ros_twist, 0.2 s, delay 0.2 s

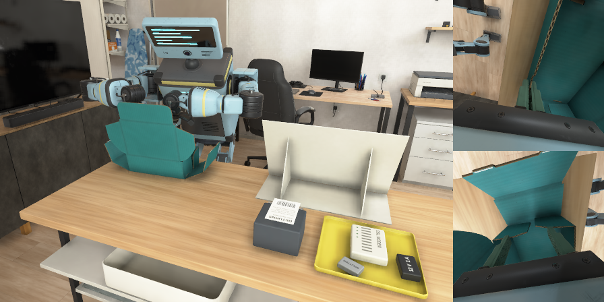R 526 -108 889, 4 0 -100, -100 4 -4, 75. L 443 -15 862, -1 -20 -98, 100 -5 0, 3. Base. Camera 1619 528 1350, -90 -22 -37, -24 97 1

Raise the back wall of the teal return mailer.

right_twist: {linear: {x: -0.012, y: -0.001, z: -0.002}, angular: {x: -0.02, y: 0.02, z: 0.03}}
right_gripper: {position: 0.070}
left_twist: {linear: {x: 0.000, y: 0.000, z: 0.000}, angular: {x: 0.00, y: 0.00, z: 0.00}}
left_gripper: {position: 0.000}
cmd_vel: {linear: {x: 0.000, y: 0.000}, angular: {z: 0.00}}
